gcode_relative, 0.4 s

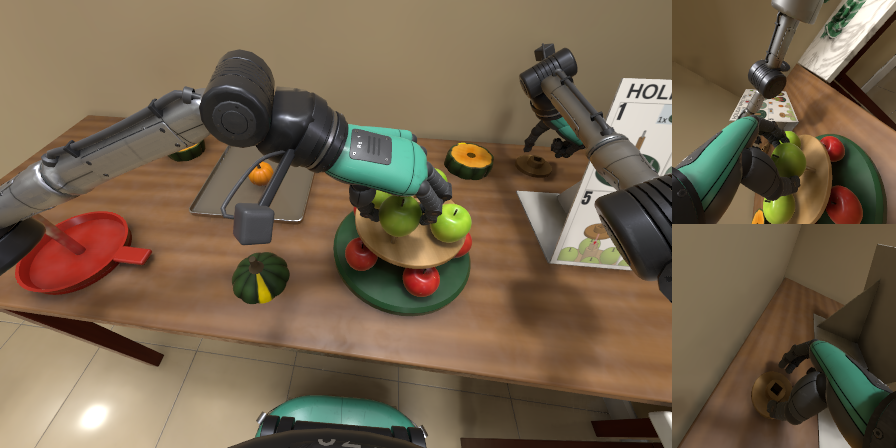R 690 -445 54, 25 -8 -96, -17 -98 4, 50, tips 15 14 125, 23 79 125, 7 79 125, -10 40 66, -21 39 59. L 362 -59 174, 24 -29 -93, 11 96 -27, 47, tips 15 -15 124, 23 -77 125, 6 -77 125, -10 -43 56, -22 -42 51. Base. Head 4 44. Camera 134 6 432, 62 5 -78, 7 -100 -1

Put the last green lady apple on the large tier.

T2 G91 G1 X1.0 Y-0.9 Z-9.4 A0.0 B0.0 C0.0 S31.7
